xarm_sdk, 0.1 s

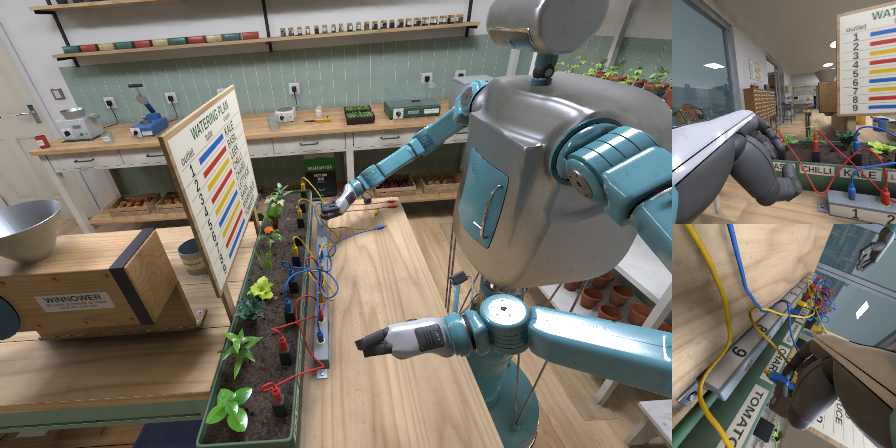R 542 -260 90, 91 -17 -37, 17 98 -1, 1, tips 18 35 106, 18 57 108, 6 45 62. L 443 334 171, 63 -43 -65, -76 -50 -41, 12, tips 17 -28 106, 17 -66 108, 6 -44 74. Base. Camera 481 696 652, 1 -84 -54, -100 3 -7
right.set_servo_cartesian([542.0, -259.7, 90.0, -178.2, 68.3, 171.7])
right.set_gripper_position(10)
right.move_thumb(18.0, 34.8, 105.7)
right.move_index(18.4, 56.8, 107.7)
right.move_middle(6.5, 45.1, 61.6)
left.set_servo_cartesian([443.2, 333.8, 170.7, -147.8, -40.1, -78.7])
left.set_gripper_position(106)
left.move_thumb(17.2, -27.9, 106.3)
left.move_index(17.4, -65.7, 107.7)
left.move_middle(6.0, -43.9, 73.9)
base.move(0.0, 0.0, 0.0)

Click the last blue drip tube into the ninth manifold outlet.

right.set_servo_cartesian([549.2, -259.1, 75.8, -182.7, 71.0, 165.5])
right.set_gripper_position(0)
right.move_thumb(21.0, 56.8, 91.7)
right.move_index(23.4, 35.8, 92.7)
right.move_middle(6.6, 45.0, 61.8)
left.set_servo_cartesian([443.2, 334.0, 170.4, -147.8, -40.1, -78.7])
left.set_gripper_position(110)
left.move_thumb(16.8, -27.3, 106.4)
left.move_index(17.1, -65.7, 107.6)
left.move_middle(5.7, -44.0, 73.2)
base.move(0.0, 0.3, 0.0)
